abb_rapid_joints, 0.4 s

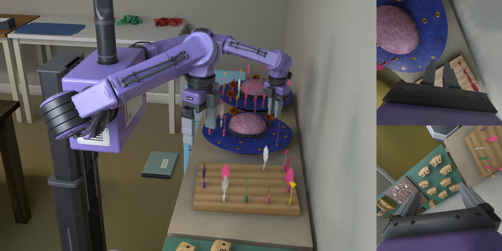R joints 163 65 46 108 73 134 -171, 402 -331 439, 0 0 -100, 39 92 0, 94. L joints 101 46 74 74 -49 -101 -73, 604 310 209, 1 0 -100, 75 -66 1, 22. Torso joints 756. Base. Camera 546 -1324 965, -15 88 -45, 98 17 0
T_ROB_R: MoveAbsJ [162.9,64.8,46.0,107.9,72.6,134.2,-170.7], vmax, fine, tool0;
T_ROB_R: g_MoveTo 94.0;
T_ROB_L: MoveAbsJ [100.9,45.5,74.0,73.6,-49.3,-101.1,-73.3], vmax, fine, tool0;
T_ROB_L: g_MoveTo 22.0;
Set_torso [755.7];
Set_base [0.0,0.0,0.0];

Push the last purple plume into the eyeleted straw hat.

T_ROB_R: MoveAbsJ [162.9,64.8,46.0,107.9,72.5,134.3,-170.8], vmax, fine, tool0;
T_ROB_L: MoveAbsJ [105.2,47.2,69.8,95.6,-51.6,-95.9,-51.5], vmax, fine, tool0;
T_ROB_L: g_MoveTo 32.0;
